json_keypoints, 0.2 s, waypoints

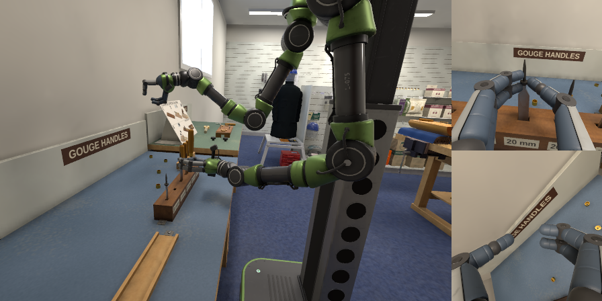R 730 -169 1130, 78 6 -62, -40 -71 -57, 37, tips 0 -27 129, 12 26 130, -12 26 130. L 502 50 914, 99 7 9, 7 -100 -4, 5, tips 0 9 145, 12 -13 146, -12 -12 146. Base. Camera 272 802 1185, 8 -96 -28, -99 -10 4
{"right": {"points": [636.7, -176.3, 1204.5, 741.7, -149.3, 1145.9, 718.9, -189.7, 1113.6], "thumb": [0.0, -27.3, 129.0], "index": [11.5, 26.3, 130.3], "middle": [-11.5, 26.3, 130.2]}, "left": {"points": [383.1, 41.6, 902.5, 503.2, 37.5, 913.4, 501.4, 62.0, 914.3], "thumb": [0.0, 9.1, 145.2], "index": [11.5, -12.9, 146.2], "middle": [-11.5, -12.2, 146.0]}, "base": [0.0, 0.0, 0.000]}

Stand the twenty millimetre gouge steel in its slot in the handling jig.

{"right": {"points": [636.8, -176.3, 1204.5, 741.7, -149.4, 1145.8, 719.0, -189.6, 1113.6], "thumb": [0.0, -26.5, 129.1], "index": [11.5, 25.5, 130.3], "middle": [-11.5, 26.4, 130.1]}, "left": {"points": [383.4, 43.3, 896.1, 503.3, 40.4, 906.8, 502.1, 60.4, 907.6], "thumb": [0.0, -1.7, 140.6], "index": [11.5, -2.0, 141.5], "middle": [-11.5, -1.9, 141.6]}, "base": [0.0, -0.2, 0.000]}
